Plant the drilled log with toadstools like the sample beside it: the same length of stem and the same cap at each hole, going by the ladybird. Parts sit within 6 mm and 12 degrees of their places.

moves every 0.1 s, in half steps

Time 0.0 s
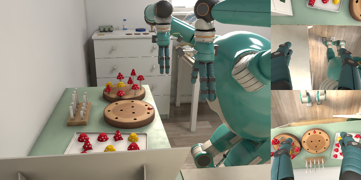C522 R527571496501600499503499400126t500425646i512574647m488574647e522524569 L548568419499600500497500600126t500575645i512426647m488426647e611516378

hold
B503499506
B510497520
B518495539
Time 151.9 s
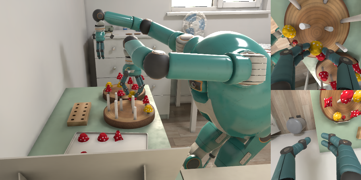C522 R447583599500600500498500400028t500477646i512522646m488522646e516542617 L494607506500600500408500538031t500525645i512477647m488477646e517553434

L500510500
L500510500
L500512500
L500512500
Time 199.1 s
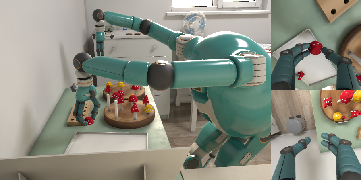C522 R447583599500600500498500400028t500477646i512522646m488522646e516543617 L452612458499600500562501578031t500524645i512476647m488476646e518557422

L558428602
L560438606
L561456608500500497500
L557474601
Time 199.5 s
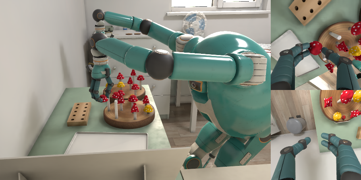C522 R447583599500600500498500400028t500477646i512522646m488522646e516543617 L465599480499600500562500578031t500524645i512476647m488476646e518550428

L542492576
L527504546500500500500
L512506521
hold
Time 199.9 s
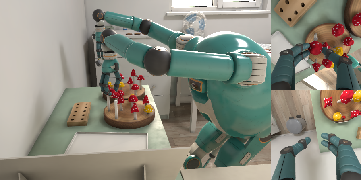C522 R447583599500600500498500400028t500477646i512522646m488522646e516543617 L471598492499600500562501578031t500524645i512476647m488476646e517549433

hold
hold
L497502500
L493502503
L491500506
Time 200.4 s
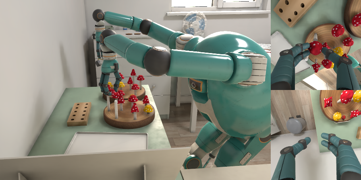C522 R447583599500600500498500400028t500477646i512522646m488522646e516543617 L471599492500600500562500578031t500524645i512476647m488476646e517549434

L490500508
L491500506
L491500506
L491500509
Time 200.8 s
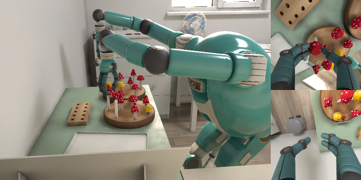C522 R447583599500600500498500400028t500477646i512522646m488522646e516543617 L469599493500600500562500578031t500524645i512476647m488476646e517549437

L491500509
L491502506
L491504506
L491506506
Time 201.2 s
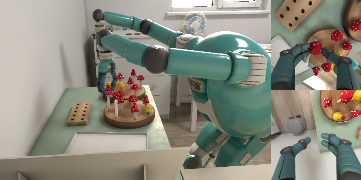C522 R447583599500600500498500400028t500477646i512522646m488522646e516543617 L467599495500600500562500578031t500524645i512476647m488476646e516549440

L493506503
L497508500
L500512500
L500512500
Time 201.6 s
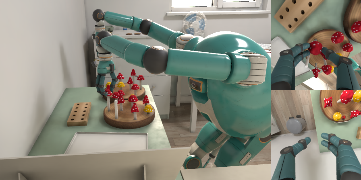C522 R447583599500600500498500400028t500477646i512522646m488522646e516543617 L466601495500600500562500578031t500524645i512476647m488476646e516550440

L500512500
L500512500
L500512500
L500512500
